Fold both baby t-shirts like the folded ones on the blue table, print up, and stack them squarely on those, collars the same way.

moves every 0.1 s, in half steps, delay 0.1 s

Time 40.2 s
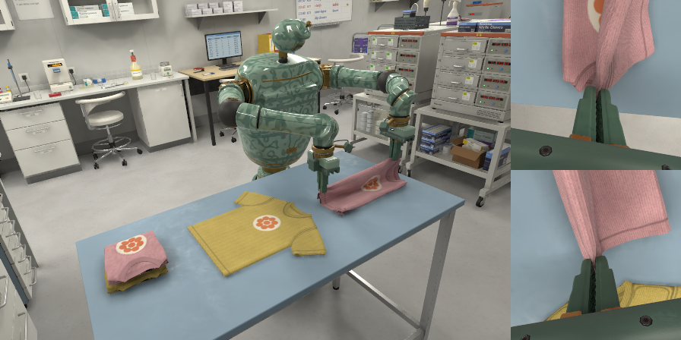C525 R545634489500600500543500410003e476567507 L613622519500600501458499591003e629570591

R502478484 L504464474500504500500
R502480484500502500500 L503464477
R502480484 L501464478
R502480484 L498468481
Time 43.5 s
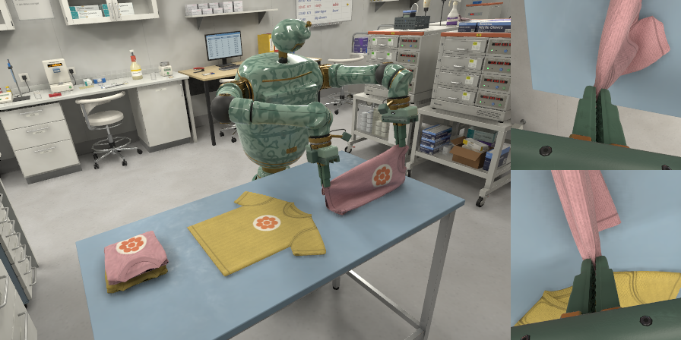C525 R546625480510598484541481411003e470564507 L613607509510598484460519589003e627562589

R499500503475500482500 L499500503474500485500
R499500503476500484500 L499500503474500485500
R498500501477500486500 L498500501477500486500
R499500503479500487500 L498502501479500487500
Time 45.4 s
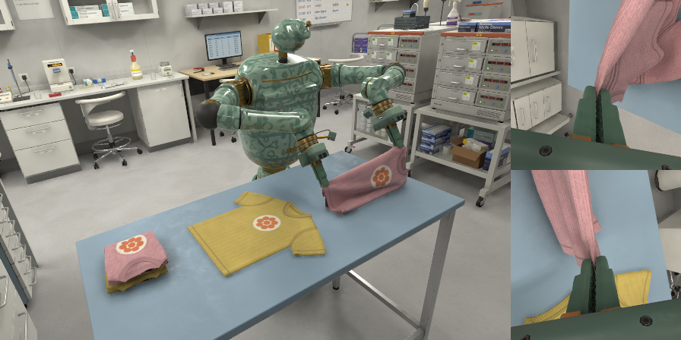C525 R546626482530582451532443424003e458568508 L614609511530582451468557576003e636565599

R498506510 L498512516498498501500
R497506512498496501500 L495512519
R495506513499496503500 L492514523498498501500
R495508513499496503500 L491516525499496503500
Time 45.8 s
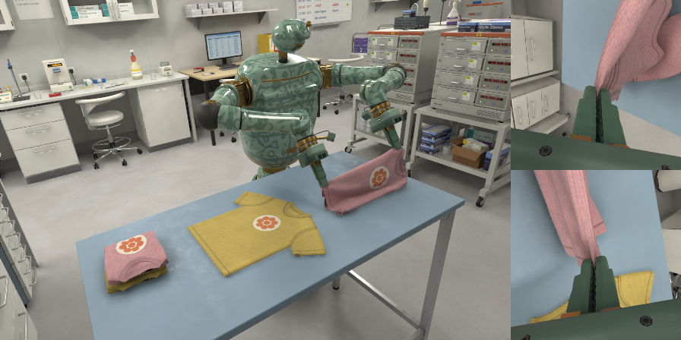C525 R546628484530582451533442425003e458569508 L613612514530582451467557575003e638566601

R496508515499496503500 L492518527499496503500
R496508515499496503500 L492518527499496503500
R495508513498496501500 L491518525498496501500
R497510512498496501500 L492518523498496501500
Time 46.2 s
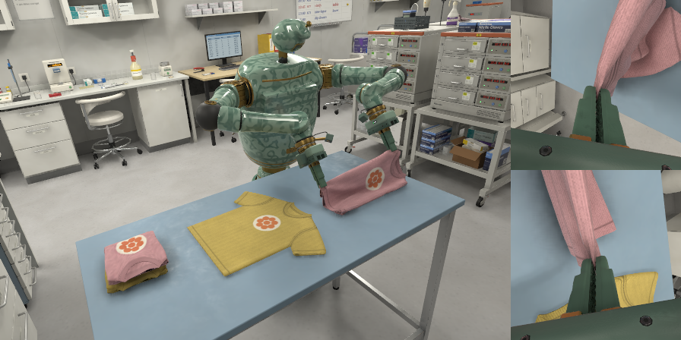C525 R545629486530582451536443427003e458569508 L612616519530582451464557573003e640568604

R497510512 L494518522
R497508514499498503500 L495518519499498503500
R497508512 L494518518
R498508510 L496516515
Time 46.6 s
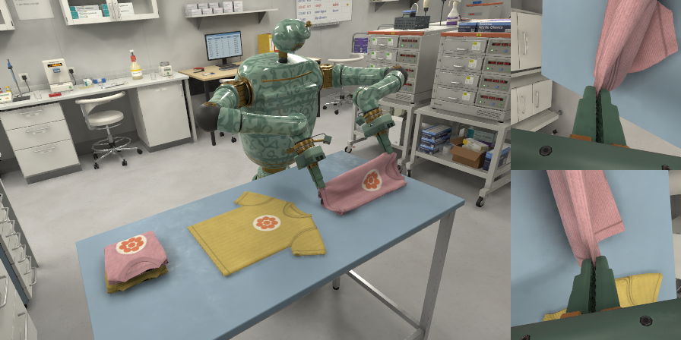C525 R544631489530582451538443428003e457570508 L611619523530582451462558572003e641569606

R498504505 L496508511
L498502505500498500500
R499498503
hold
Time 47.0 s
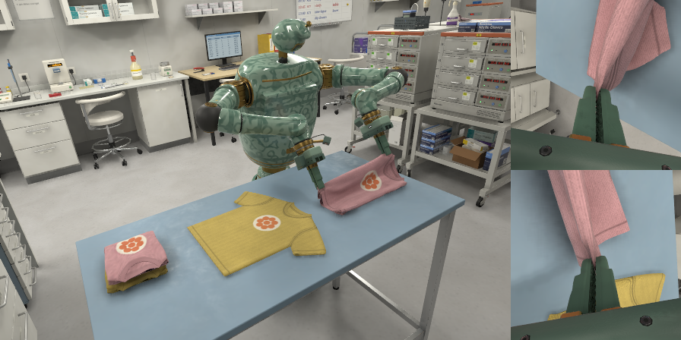C525 R544632490530582451539443428003e457571508 L610622525530582451461557572003e642570607

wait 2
L499500503
R498502505498498501500 L499506507
R495504513 L497512514
R494506518 L495516519
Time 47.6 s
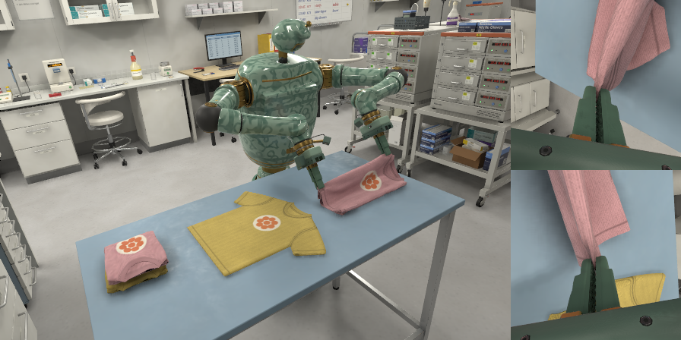C525 R544633490530582451539443428003e457571508 L610622526530582451461557572003e642571607

R494506518 L494520522
R494508516500498500500 L493522520
R492508517 L493522520499498503500
R492510517498498501500 L492520521
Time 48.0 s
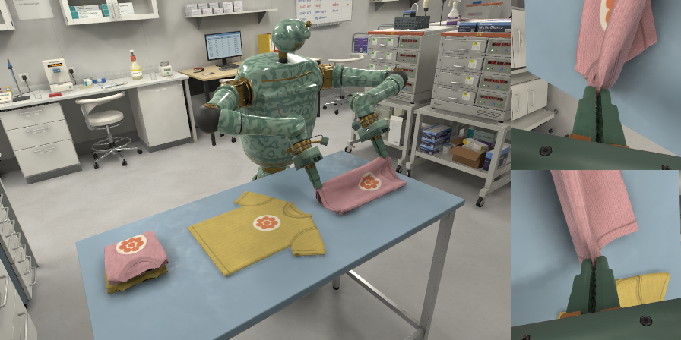C525 R543634494530582451540443428003e457571509 L609626530530582451461557572003e643573608

R494510516 L492522521
R494512516 L493522518
R494512516 L493522518500498500500
R492512517e500500500 L491522519
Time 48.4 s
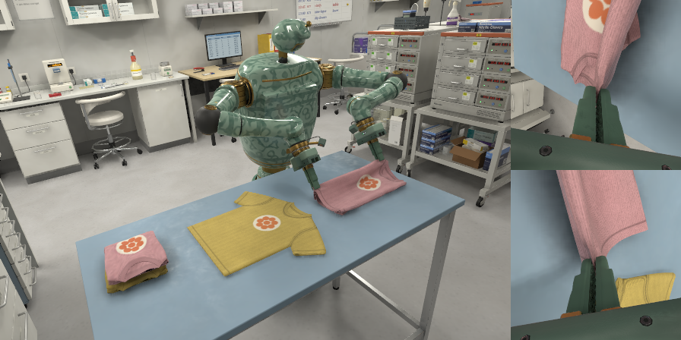C525 R541637497530582451541442429003e456573509 L607631533530582451460557571003e644576610

R492512517498498501500 L491522519
R493512514 L491522519
R493514514501498502500e502498499 L490522517498498501500
R493516514501498502500e510482498 L490522517
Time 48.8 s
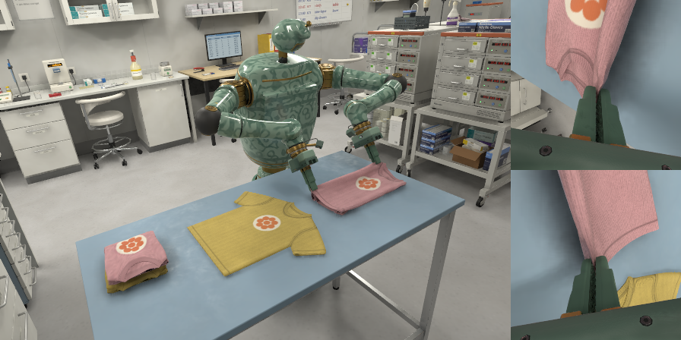C525 R540639500530581450541442430003e456573509 L606636537530582451459557571003e644578611

R495514513e514470496 L492520517
R495512513e518464497 L492518517
R492512512e521464498 L491518515499498503500
R493512509498498501500e519470498 L491516515
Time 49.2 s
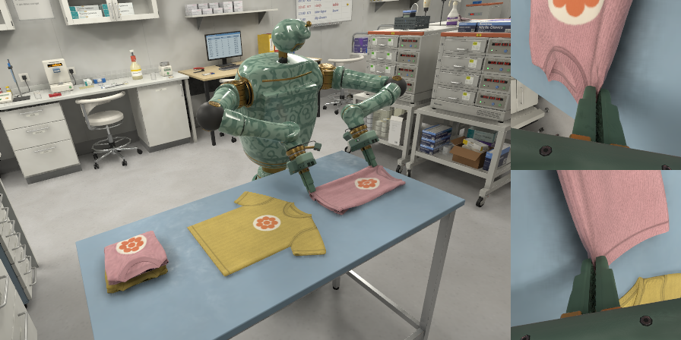C525 R538643503530582451542442430003e459569508 L604641541530582451458558570003e644581611

R495510509499498503500e514476498 L492514512
R496504506e511486500 L495508509
hold
hold
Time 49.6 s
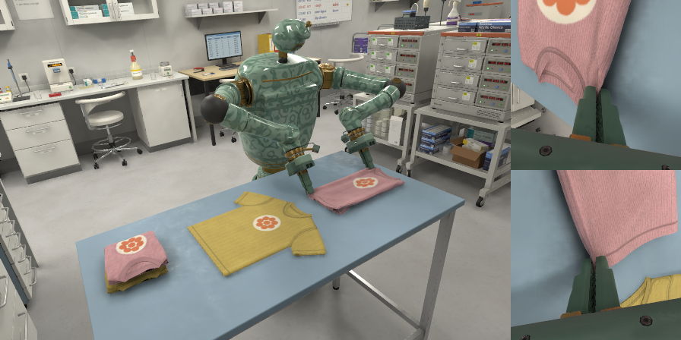C525 R537645504530582451544443431003e462564508 L602644543530582451457557570003e644583612

hold
hold
R499496503500500500510 L500496500500500500510
R499494503500500500516 L499492503500500500516
R498490505499500498500 L498490505
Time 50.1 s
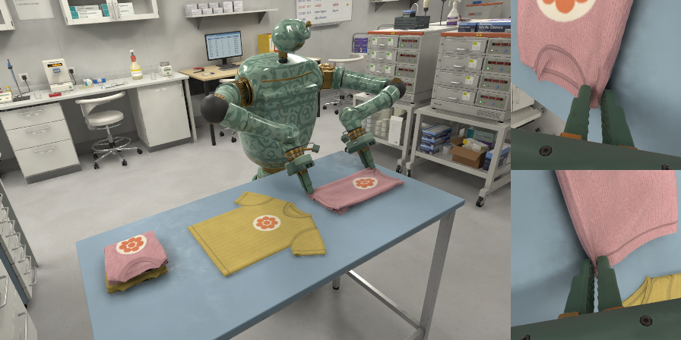C525 R537644504530582451544443430018e462563508 L602643543530582451457557570020e644583612

R496488506499500498503 L496488506500498500503
R496488506 L496488506
R494488507 L496486506
R493488509e492500501 L495486509
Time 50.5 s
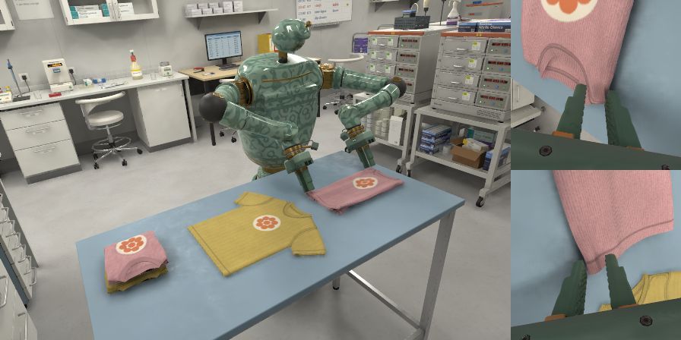C525 R537642505530582451543442431022e461563508 L602641544530582451457557570022e644582612

R493486509e492500501 L495486509e501486497
R493488509e492502501 L495488509e502484499
R495486509500500500504e490506502 L493488509500502500504
R495488509e492504501 L493486509
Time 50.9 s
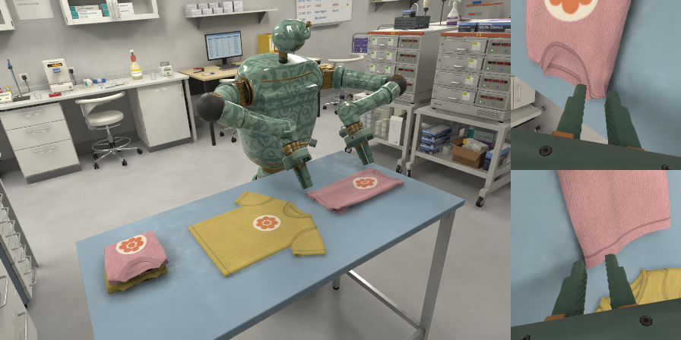C525 R535640507530582451543442431022e459562509 L601639546530582451457557570025e644580612

R495488509500500500505e492506501 L496488506
R498488505e492506501 L498488505
R499488503e492508501 L497490503500498500503
R500488500501498502500e492506501 L496490502
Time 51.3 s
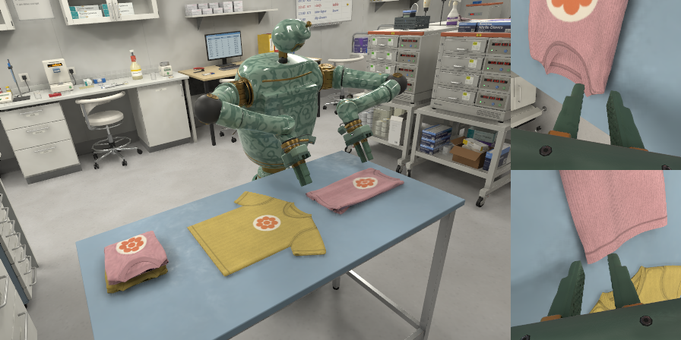C525 R535637508530582451543442431027e457564509 L600636547529582451457557570030e645578612

R504492498500496504504e497504499 L497490499499496503500
R507490497501492506500 L497490497500492504500
R510490498501490508500 L495492498501490506503
R513488494501488508500 L493490494499488509500
